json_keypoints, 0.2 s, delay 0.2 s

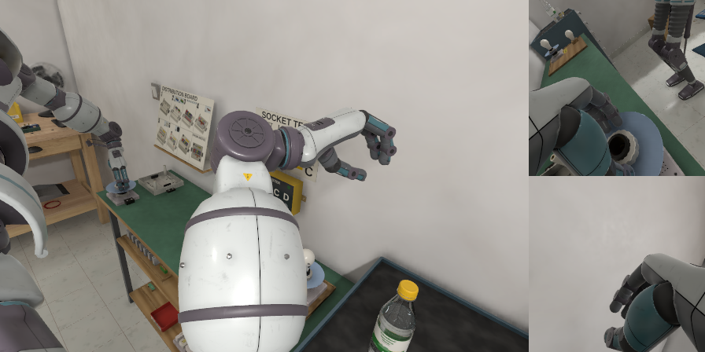R 649 -431 562, 72 -25 -65, 61 -23 76, 25, tips 21 35 153, 30 80 155, 6 81 155. L 454 698 78, 0 -1 -100, -1 100 -1, 61, tips 22 -17 153, 34 -98 154, 9 -99 155. Base. Camera 190 -689 772, 57 69 -45, 78 -62 4
{"right": {"points": [563.6, -400.9, 639.7, 635.9, -426.0, 544.6, 663.1, -436.4, 578.6], "thumb": [21.5, 35.5, 153.4], "index": [29.7, 80.4, 154.9], "middle": [5.9, 80.9, 154.8]}, "left": {"points": [453.4, 698.7, 198.1, 453.4, 738.2, 77.8, 454.2, 657.5, 78.4], "thumb": [21.7, -17.5, 153.0], "index": [33.7, -98.3, 154.3], "middle": [8.8, -99.0, 154.8]}, "base": [0.0, 0.0, 0.000]}

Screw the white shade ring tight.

{"right": {"points": [563.3, -400.2, 640.0, 635.3, -425.4, 544.6, 662.9, -436.0, 579.1], "thumb": [21.6, 34.6, 153.9], "index": [29.7, 80.6, 154.9], "middle": [5.9, 80.5, 155.1]}, "left": {"points": [452.4, 697.3, 198.0, 431.2, 730.0, 77.5, 477.5, 663.8, 78.5], "thumb": [21.2, -16.7, 152.6], "index": [33.7, -98.5, 154.3], "middle": [8.8, -98.9, 154.9]}, "base": [0.1, 0.0, 0.000]}
